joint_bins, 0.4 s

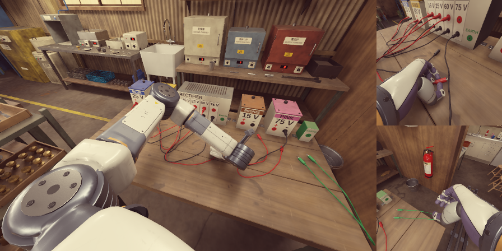R joints 113 66 -88 126 -115 95 -58, 525 -289 302, 42 28 -86, 55 -84 0, 22, tips 15 29 124, 21 65 126, 4 65 125, -12 66 122, -28 68 109. L joints 86 29 -115 105 -134 99 2, 563 191 -3, 50 -3 -86, -6 -100 0, 1, tips 18 -34 106, 19 -56 108, 6 -44 70, -10 -40 63, -21 -39 56. Torso joints 664. Base. Head 39 41. Camera 116 52 544, 59 47 -66, 62 -78 0

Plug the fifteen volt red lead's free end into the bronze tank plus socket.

128 128 128 128 128 128 128 57 128 128 128 128 128 128 128 128 128 128 128 128 128 128 128 128 130 128 137 128 133 133 0 128 128 128 128 128 128 128 128 126 128 128 126 128 128 127 128 128 128 128 128 128
